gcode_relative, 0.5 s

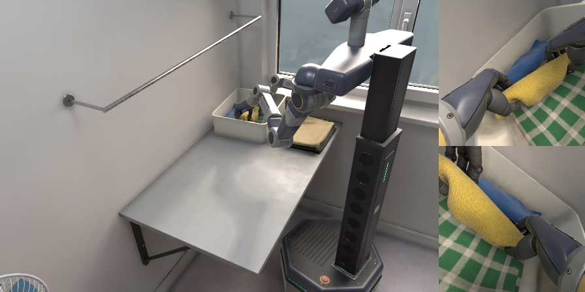R 652 -147 793, -5 17 -98, 88 47 3, 20, tips 15 32 124, 21 66 126, 4 66 125, -12 62 122, -28 64 109. L 602 -4 854, 7 -7 -100, -99 -12 -7, 23, tips 16 -25 125, 21 -64 125, 4 -63 126, -12 -58 122, -28 -59 109. Base. Camera -543 1229 1808, 62 -55 -56, -70 -71 -7

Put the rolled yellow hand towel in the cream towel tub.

T1 G91 G1 X-0.5 Y-0.6 Z3.4 A0.0 B0.0 C0.0 S3.7
T2 G91 G1 X0.0 Y0.0 Z0.0 A0.0 B0.0 C0.0 S8.1
